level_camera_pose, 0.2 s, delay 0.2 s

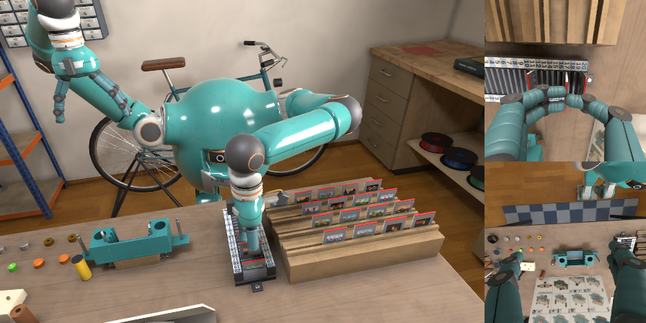R -359 273 648, 0 100 0, 99 0 17, 126, tips 0 -75 146, 12 74 147, -12 74 147. L -15 520 458, -1 100 0, 16 0 -99, 0, tips 0 8 129, 12 -6 130, -12 -6 130. Base. Camera 598, -3 55 83, 100 6 0
R410568412500600500599500517126t500500500i500500500m500500500 L496630364499600500516500401000t500500500i500500500m500500500 B500500500

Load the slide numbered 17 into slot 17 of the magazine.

L497634364t500491493i500507495m500509495
